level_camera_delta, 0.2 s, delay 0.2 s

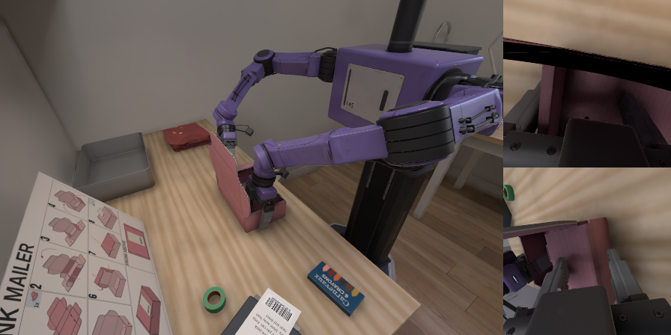R -102 472 691, 6 74 -67, -34 65 69, 53. L -11 533 513, -19 98 -8, -45 -1 89, 94. Base. Camera 550, -3 57 82, 100 5 0

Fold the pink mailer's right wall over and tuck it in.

R509513474529509537498 L500504499498500499501 B500500500
